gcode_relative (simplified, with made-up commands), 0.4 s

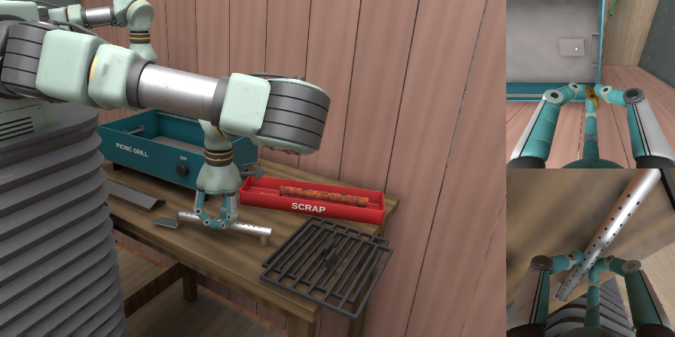R 307 -343 36, 0 0 -100, -98 -22 0, 14, tips 0 -22 145, 5 10 140, -6 10 140. L 592 127 212, 0 0 -100, -46 89 0, 8, tips 0 14 145, 9 -5 145, -11 -5 144. Base. Camera -323 -770 510, 80 44 -41, 49 -87 2

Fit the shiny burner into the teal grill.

T1 G91 G1 X10.9 Y14.3 Z61.2 A0.1 B0.0 C-0.8 S16.3
T1 M100 (thumb) 0.0 1.4 -0.9
T1 M100 (middle) 0.9 -0.6 0.5
T2 G91 G1 X0.0 Y0.0 Z0.0 A0.0 B0.0 C0.0 S22.1
T2 M100 (index) 1.0 0.1 1.0
T2 M100 (middle) -0.9 0.9 0.0
